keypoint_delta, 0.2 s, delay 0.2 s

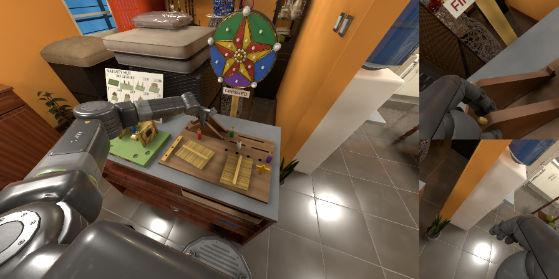R 504 147 145, 0 100 0, 50 0 87, 96, tips 15 -12 123, 21 106 124, 4 106 125, -13 107 122, -28 104 102. L -32 512 599, 1 100 3, -36 3 -93, 12, tips 15 -33 124, 24 -59 126, 6 -60 125, -10 -40 65, -21 -39 59. Base. Head 20 46. Camera 608, 0 73 68, 100 1 0

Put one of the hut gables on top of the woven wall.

R500500500 L500489500504499511495500488t502480493i498511496m499508496r500500496l501499497 E500500
